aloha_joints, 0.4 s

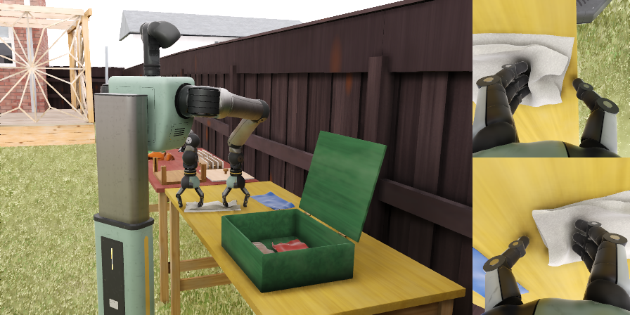R joints 85 9 -125 74 -54 4 32, 551 -70 19, 1 0 -100, -59 81 0, 72, tips 0 -46 145, 23 46 146, 0 44 146, -23 44 146. L joints 84 21 -124 104 -56 -14 117, 417 108 20, 0 1 -100, -60 80 1, 74, tips 0 46 145, 23 -45 147, 0 -46 147, -23 -43 147. Torso joints 849. Base. Camera -1222 -1206 634, 83 53 -18, 54 -84 1
[1.461, 0.373, -2.162, 1.813, -0.980, -0.247, 2.039, 0.58, 0.000, 0.046, 0.145, 0.023, -0.045, 0.147, 0.000, -0.046, 0.147, -0.023, -0.043, 0.147, 1.477, 0.153, -2.183, 1.286, -0.936, 0.064, 0.555, 0.57, 0.000, -0.046, 0.145, 0.023, 0.046, 0.146, 0.000, 0.044, 0.146, -0.023, 0.044, 0.146, 0.849, 0.000, 0.000, 0.000]

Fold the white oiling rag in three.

[1.459, 0.365, -2.164, 1.805, -0.991, -0.237, 2.042, 0.54, 0.000, 0.045, 0.145, 0.023, -0.041, 0.146, 0.000, -0.041, 0.146, -0.023, -0.044, 0.147, 1.476, 0.152, -2.185, 1.286, -0.936, 0.060, 0.555, 0.57, 0.000, -0.046, 0.145, 0.023, 0.039, 0.146, 0.000, 0.044, 0.146, -0.023, 0.043, 0.147, 0.849, 0.000, 0.000, 0.000]
